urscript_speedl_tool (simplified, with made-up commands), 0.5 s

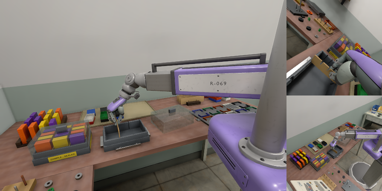R -154 349 609, 0 100 0, -92 0 -38, 0, tips 15 39 122, 24 54 121, 6 52 123, -8 29 64, -17 31 56. Base. Camera 441, -2 33 95, 100 5 0

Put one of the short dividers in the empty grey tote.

speedl(in_tool([-0.002, 0.000, 0.061, 0.00, 0.03, 0.00]), a=5)
rq_move(255)
set_thumb([0.000, 0.000, 0.000])
set_index([0.000, 0.000, 0.000])
set_middle([0.000, 0.000, 0.000])
set_ring([0.000, 0.000, 0.000])
set_little([0.000, 0.000, 0.000])
set_base([0.000, 0.000, 0.000])
